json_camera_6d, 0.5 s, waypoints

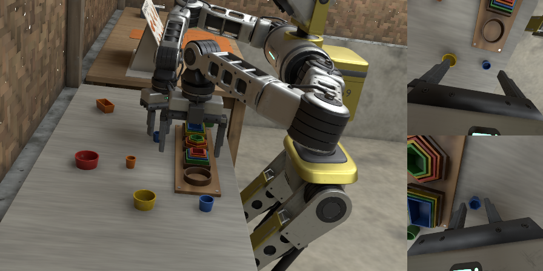R -127 -15 1349, -15 90 40, -82 12 -56, 41. L -31 28 1045, -13 91 40, 99 10 10, 110. Base. Camera 581, 14 -91 -40
{"right": {"position": [-0.127, -0.015, 1.349], "rotation": [0.554, 0.412, -0.723, -0.819, 0.117, -0.561], "gripper": 0.041}, "left": {"position": [-0.031, 0.028, 1.045], "rotation": [-0.048, -0.412, 0.910, 0.990, 0.103, 0.098], "gripper": 0.110}, "base": [0.000, 0.000, 0.000]}

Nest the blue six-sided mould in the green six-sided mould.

{"right": {"position": [-0.126, -0.023, 1.346], "rotation": [0.555, 0.412, -0.723, -0.819, 0.117, -0.562], "gripper": 0.021}, "left": {"position": [-0.031, 0.028, 1.045], "rotation": [-0.048, -0.412, 0.910, 0.990, 0.103, 0.098], "gripper": 0.110}, "base": [0.000, 0.000, 0.000]}
